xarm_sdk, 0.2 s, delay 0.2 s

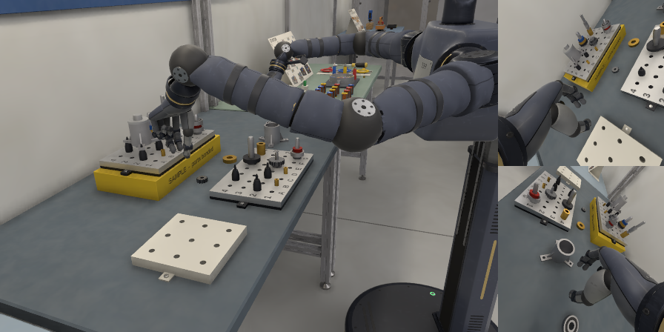R 539 -353 98, -1 1 -100, 54 84 0, 52, tips 15 13 125, 23 80 126, 6 80 125, -10 41 66, -21 39 60. L 690 300 191, 0 0 -100, -70 71 0, 31, tips 15 -23 124, 24 -69 125, 6 -70 125, -10 -40 66, -22 -39 59. Base. Camera 425 1098 504, 13 -91 -40, -99 -12 -4
right.set_servo_cartesian([539.2, -352.6, 98.3, 179.8, -0.5, 147.6])
right.set_gripper_position(462)
right.move_thumb(14.8, 13.0, 124.6)
right.move_index(23.4, 80.2, 125.6)
right.move_middle(6.4, 80.1, 125.2)
right.move_ring(-10.2, 40.6, 66.1)
right.move_little(-21.1, 38.8, 59.7)
left.set_servo_cartesian([689.9, 300.1, 191.4, -180.0, 0.1, -135.6])
left.set_gripper_position(277)
left.move_thumb(15.4, -23.3, 124.2)
left.move_index(23.6, -69.5, 124.8)
left.move_middle(6.4, -69.8, 125.0)
left.move_ring(-9.7, -40.2, 65.7)
left.move_little(-21.7, -39.0, 59.5)
base.move(0.0, 0.0, 0.0)

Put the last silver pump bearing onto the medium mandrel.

right.set_servo_cartesian([548.9, -439.0, 72.9, 180.1, -0.1, 148.6])
right.set_gripper_position(466)
right.move_thumb(14.9, 12.6, 124.6)
right.move_index(23.3, 80.0, 125.6)
right.move_middle(6.5, 79.9, 125.2)
right.move_ring(-10.2, 40.4, 66.2)
right.move_little(-20.6, 38.8, 59.3)
left.set_servo_cartesian([689.9, 300.0, 191.5, -180.0, 0.1, -135.6])
left.move_thumb(15.2, -23.1, 124.2)
left.move_middle(6.4, -69.6, 125.0)
left.move_ring(-9.7, -40.1, 65.2)
left.move_little(-21.5, -39.0, 59.6)
